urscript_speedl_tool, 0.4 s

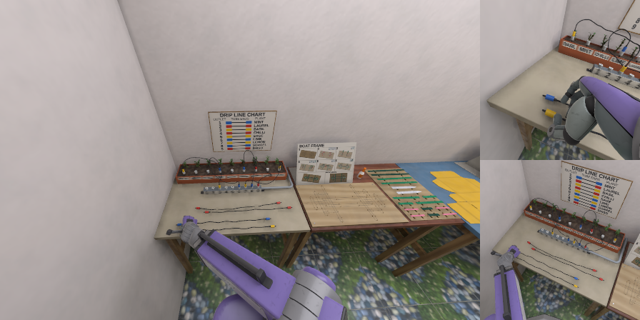R -314 862 431, -42 91 -2, -5 -1 100, 10, tips 18 28 104, 18 68 105, 6 37 87, -8 31 78, -18 33 70. Base. Camera 893, 0 64 76, 100 0 0

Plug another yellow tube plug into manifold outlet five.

speedl(in_tool([-0.001, -0.001, 0.013, 0.00, 0.00, 0.00]), a=5)
rq_move(228)
set_thumb([0.000, 0.000, 0.000])
set_index([0.000, 0.000, 0.000])
set_middle([0.000, 0.000, 0.000])
set_ring([0.000, 0.000, 0.000])
set_little([0.000, 0.000, 0.000])
set_base([0.000, 0.000, 0.000])
